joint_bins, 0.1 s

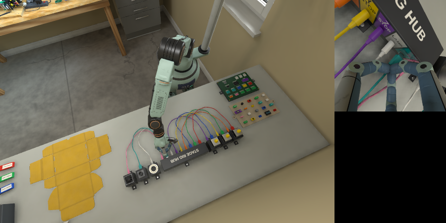R joints 41 40 100 69 25 -31, 494 -348 34, 51 -1 -86, 28 -94 18, 0, tips 0 -8 133, 6 3 130, -6 7 134. Torso joints 282. Base. Camera 706 -377 1019, -42 13 -90, 38 93 -4

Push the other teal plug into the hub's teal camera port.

128 128 128 128 128 128 21 128 128 128 128 128 128 128 128 128 128 128 128 128
